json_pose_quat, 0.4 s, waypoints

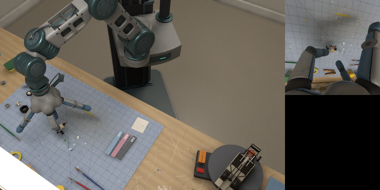R 454 -393 896, 18 3 -98, 97 14 18, 36, tips 0 -28 158, 125 0 138, 0 28 158, -124 0 138. Camera 1000 -190 1758, -56 13 -82, 22 97 0
{"arm": {"position": [0.454, -0.393, 0.896], "rotation": [0.059, 0.653, 0.752, 0.069], "gripper": 0.036, "thumb": [0.000, -0.028, 0.158], "index": [0.125, 0.000, 0.138], "middle": [0.000, 0.028, 0.158], "ring": [-0.124, 0.000, 0.138]}}

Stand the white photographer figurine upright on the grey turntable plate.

{"arm": {"position": [0.454, -0.393, 0.890], "thumb": [0.000, -0.027, 0.158]}}
